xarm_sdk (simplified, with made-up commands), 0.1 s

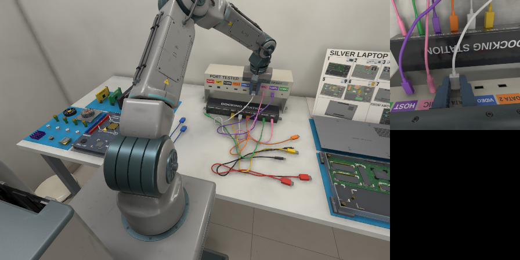R 673 -190 115, 26 0 -97, -1 100 0, 15. Base. Camera -144 -176 550, 73 24 -64, 29 -96 -3
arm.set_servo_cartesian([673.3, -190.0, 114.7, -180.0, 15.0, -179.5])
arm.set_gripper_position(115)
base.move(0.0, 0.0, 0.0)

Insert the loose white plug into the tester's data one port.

arm.set_servo_cartesian([682.8, -189.6, 114.6, -179.9, 15.5, -179.5])
arm.set_gripper_position(0)
base.move(0.1, 0.0, 0.0)
